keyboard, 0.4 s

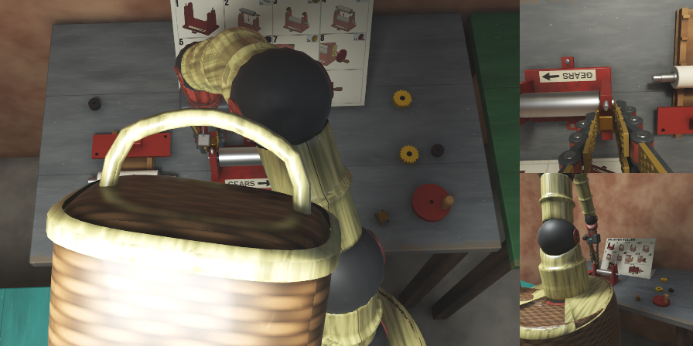R -95 1256 597, 0 100 0, -100 0 -4, 19. Base. Camera 1414, 0 92 39, 100 0 0

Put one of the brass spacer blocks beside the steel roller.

> a2 f38 x10
